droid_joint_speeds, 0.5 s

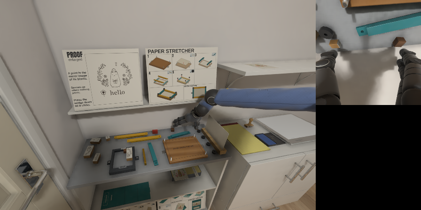R joints 107 66 -118 111 -50 -21 51, 839 -447 61, 57 1 -82, 16 98 13, 152, tips 0 -92 177, 15 91 178, -15 90 178. Torso joints 599. Base. Head -16 28. Camera 143 -33 643, 85 -23 -47, -27 -96 0

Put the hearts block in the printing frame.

[-0.04, 0.02, 0.00, -0.02, 0.05, 0.00, -0.05, 0.00, 0.000, 0.000, 0.000, 0.000, 0.000, 0.000, 0.000, 0.000, 0.000, 0.000, 0.000, 0.000, 0.000, 0.00, 0.00]
